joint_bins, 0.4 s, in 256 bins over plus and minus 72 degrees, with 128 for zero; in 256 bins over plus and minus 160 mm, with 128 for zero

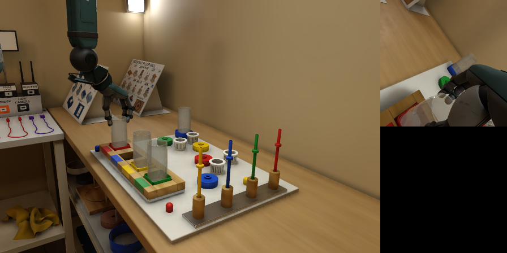R joints -16 49 133 -39 -4, 460 127 141, 2 -4 -100, 94 33 0, 45, tips 16 16 124, 22 76 125, 4 77 125. Torso joints 829. Base. Camera 137 -797 418, 53 80 -30, 84 -55 2

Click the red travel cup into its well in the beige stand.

128 128 128 128 128 192 128 117 128 127 140 128 128 138 128 128 128 128 128
